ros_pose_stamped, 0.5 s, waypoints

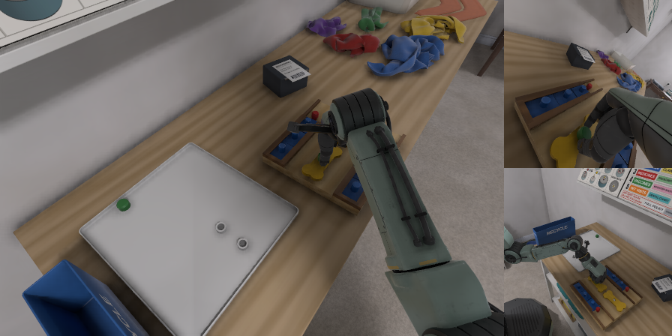R 574 -338 60, 1 0 -100, 51 -86 0, 13, tips 19 34 148, 21 77 150, 8 54 76, -13 51 67. Base. Camera 362 101 573, 47 -42 -78, -69 -72 -3
pose: {position: {x: 0.5738, y: -0.3381, z: 0.0601}, orientation: {x: -0.964, y: -0.266, z: -0.003, w: 0.001}}
gripper: {position: 0.0127}
thumb: {thumb_x: 0.0187, thumb_y: 0.0337, thumb_z: 0.1483}
index: {index_x: 0.0205, index_y: 0.0771, index_z: 0.1500}
middle: {middle_x: 0.0081, middle_y: 0.0540, middle_z: 0.0758}
ring: {ring_x: -0.0135, ring_y: 0.0514, ring_z: 0.0669}
base: {forward: 0.0000, left: 0.0000, turn_left: 0.000}

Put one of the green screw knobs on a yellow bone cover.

pose: {position: {x: 0.5758, y: -0.3371, z: 0.0600}, orientation: {x: -0.997, y: 0.072, z: -0.001, w: 0.002}}
gripper: {position: 0.0000}
thumb: {thumb_x: 0.0218, thumb_y: 0.0447, thumb_z: 0.1456}
index: {index_x: 0.0214, index_y: 0.0676, index_z: 0.1474}
middle: {middle_x: 0.0081, middle_y: 0.0542, middle_z: 0.0760}
ring: {ring_x: -0.0135, ring_y: 0.0515, ring_z: 0.0668}
base: {forward: 0.0002, left: 0.0000, turn_left: 0.000}
